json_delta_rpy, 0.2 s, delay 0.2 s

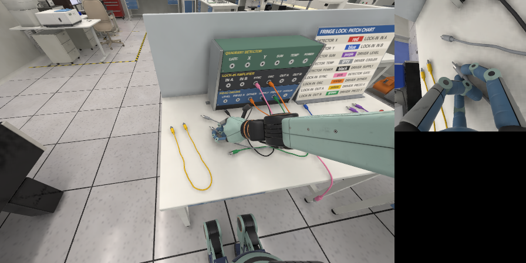R 441 67 874, 64 42 -64, -53 -36 -77, 19, tips 0 29 109, 11 4 144, -12 4 144. Base. Head -9 49. Camera 96 198 1276, 65 -10 -75, -15 -99 0

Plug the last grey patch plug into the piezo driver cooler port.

{"arm": {"position": {"x": -0.3, "y": -0.2, "z": 5.4}, "grip": 0.04}}
